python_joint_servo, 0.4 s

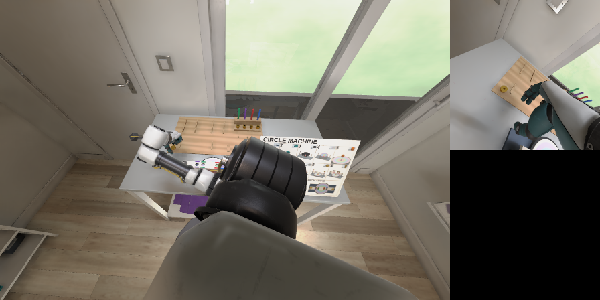R joints 13 13 96 -21 -94 64, 448 -403 942, 0 1 -100, 35 -94 -1, 46, tips 15 16 124, 24 77 125, 6 78 126, -10 40 66, -21 39 59. Torso joints 455. Base. Head -67 53. Camera 19 -72 1549, 23 -55 -80, -92 -39 0
arm.servo_j([0.221, 0.233, 1.667, -0.364, -1.632, 1.118])
arm.gripper.move(0.046)
arm.move_thumb(0.015, 0.016, 0.124)
arm.move_index(0.024, 0.077, 0.125)
arm.move_middle(0.006, 0.078, 0.126)
arm.move_ring(-0.010, 0.040, 0.066)
arm.move_little(-0.021, 0.039, 0.059)
torso.move(0.455)
base.move(0.000, 0.000, 0.000)
head.move(-1.170, 0.926)

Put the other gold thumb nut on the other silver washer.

arm.servo_j([0.273, 0.327, 1.455, -0.187, -1.318, 0.915])
arm.gripper.move(0.047)
arm.move_index(0.024, 0.078, 0.125)
head.move(-1.169, 0.926)
